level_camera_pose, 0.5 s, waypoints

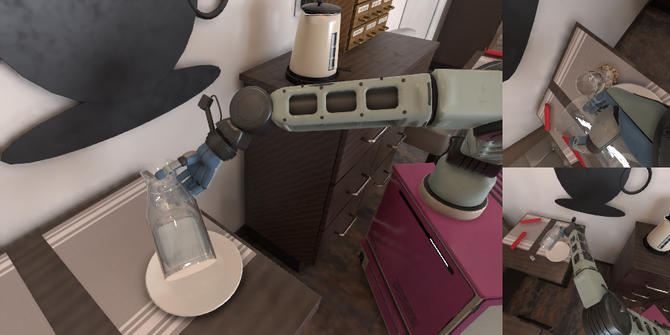R -162 384 418, -79 7 -61, -16 93 32, 49, tips 13 10 104, 17 69 105, 4 75 105, -10 78 102, -23 79 90. Camera 585, 1 64 77, 100 -1 0
R459596354421507439484593532049t500500500i500500500m500500500r500500500l500500500

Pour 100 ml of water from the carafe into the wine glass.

R459597356424506435490598520034t509540487i500478496m500485498r500493500l498498501
